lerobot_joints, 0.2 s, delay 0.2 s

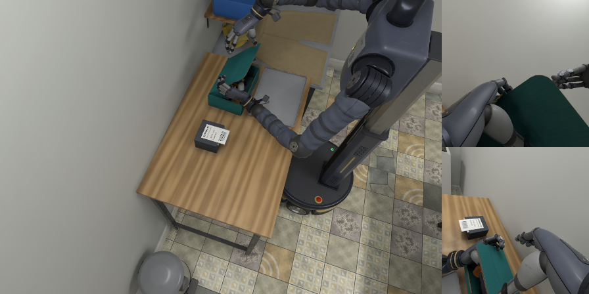R joints 66 20 -57 99 58 -77 26, 547 38 339, -3 13 -99, 74 68 6, 96, tips 15 -12 123, 21 104 125, 4 106 125, -12 107 121, -28 104 103. L joints 18 20 -52 72 60 55 51, 585 82 208, 61 -72 33, -63 -70 -34, 81, tips 16 14 122, 23 -81 105, 5 -84 111, -13 -79 106, -31 -69 91. Torso joints 831. Base. Camera 258 923 1217, 19 -42 -89, -92 -39 -1
{"right_j1.pos": 66.1, "right_j2.pos": 20.0, "right_j3.pos": -56.7, "right_j4.pos": 99.4, "right_j5.pos": 58.1, "right_j6.pos": -76.6, "right_j7.pos": 26.0, "right_grip.pos": 100, "right_thumb_x.pos": 15.0, "right_thumb_y.pos": -12.1, "right_thumb_z.pos": 123.0, "right_index_x.pos": 21.2, "right_index_y.pos": 104.0, "right_index_z.pos": 124.8, "right_middle_x.pos": 3.8, "right_middle_y.pos": 106.1, "right_middle_z.pos": 125.4, "right_ring_x.pos": -12.3, "right_ring_y.pos": 106.8, "right_ring_z.pos": 121.4, "right_little_x.pos": -27.9, "right_little_y.pos": 103.7, "right_little_z.pos": 102.6, "left_j1.pos": 18.2, "left_j2.pos": 20.1, "left_j3.pos": -51.9, "left_j4.pos": 72.1, "left_j5.pos": 59.8, "left_j6.pos": 55.4, "left_j7.pos": 51.3, "left_grip.pos": 85, "left_thumb_x.pos": 15.6, "left_thumb_y.pos": 13.9, "left_thumb_z.pos": 122.3, "left_index_x.pos": 23.4, "left_index_y.pos": -80.5, "left_index_z.pos": 105.3, "left_middle_x.pos": 4.6, "left_middle_y.pos": -84.0, "left_middle_z.pos": 111.1, "left_ring_x.pos": -13.2, "left_ring_y.pos": -78.7, "left_ring_z.pos": 106.1, "left_little_x.pos": -31.5, "left_little_y.pos": -69.1, "left_little_z.pos": 91.2, "t1.pos": 830.5, "forward.pos": 0.0, "left.pos": 0.0, "turn_left.pos": 0.0}

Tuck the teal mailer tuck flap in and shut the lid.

{"right_j1.pos": 68.7, "right_j2.pos": 19.1, "right_j3.pos": -57.6, "right_j4.pos": 97.7, "right_j5.pos": 52.4, "right_j6.pos": -83.9, "right_j7.pos": 29.5, "right_grip.pos": 100, "right_thumb_x.pos": 15.1, "right_thumb_y.pos": -12.7, "right_thumb_z.pos": 123.1, "right_index_x.pos": 21.3, "right_index_y.pos": 105.9, "right_index_z.pos": 124.6, "right_middle_x.pos": 4.0, "right_middle_y.pos": 105.5, "right_middle_z.pos": 125.2, "right_ring_x.pos": -12.4, "right_ring_y.pos": 106.7, "right_ring_z.pos": 122.0, "right_little_x.pos": -27.9, "right_little_y.pos": 104.4, "right_little_z.pos": 102.4, "left_j1.pos": 18.1, "left_j2.pos": 20.0, "left_j3.pos": -51.8, "left_j4.pos": 72.2, "left_j5.pos": 60.0, "left_j6.pos": 55.4, "left_j7.pos": 51.2, "left_grip.pos": 85, "left_thumb_x.pos": 15.5, "left_thumb_y.pos": 14.1, "left_thumb_z.pos": 122.0, "left_index_x.pos": 23.4, "left_index_y.pos": -80.4, "left_index_z.pos": 105.3, "left_middle_x.pos": 4.6, "left_middle_y.pos": -84.3, "left_middle_z.pos": 110.9, "left_ring_x.pos": -13.1, "left_ring_y.pos": -79.2, "left_ring_z.pos": 106.8, "left_little_x.pos": -31.9, "left_little_y.pos": -68.4, "left_little_z.pos": 91.7, "t1.pos": 830.6, "forward.pos": 0.0, "left.pos": 0.0, "turn_left.pos": 0.0}
